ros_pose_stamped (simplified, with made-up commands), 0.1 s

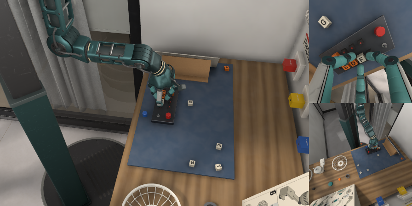R 315 -177 53, 0 0 -100, -98 21 0, 28, tips 0 -22 152, 20 12 152, -19 11 153. Base. Camera -122 -846 932, 34 57 -75, 85 -53 -1
pose: {position: {x: 0.3154, y: -0.1768, z: 0.0525}, orientation: {x: -0.630, y: 0.776, z: -0.001, w: 0.000}}
gripper: {position: 0.0281}
thumb: {thumb_x: 0.0000, thumb_y: -0.0219, thumb_z: 0.1524}
index: {index_x: 0.0201, index_y: 0.0116, index_z: 0.1524}
middle: {middle_x: -0.0189, middle_y: 0.0109, middle_z: 0.1527}
base: {forward: 0.0000, left: 0.0000, turn_left: 0.000}

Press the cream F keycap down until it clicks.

pose: {position: {x: 0.3142, y: -0.1776, z: 0.0615}, orientation: {x: -0.630, y: 0.776, z: -0.001, w: 0.000}}
gripper: {position: 0.0286}
thumb: {thumb_x: 0.0000, thumb_y: -0.0225, thumb_z: 0.1524}
index: {index_x: 0.0202, index_y: 0.0119, index_z: 0.1524}
middle: {middle_x: -0.0196, middle_y: 0.0116, middle_z: 0.1526}
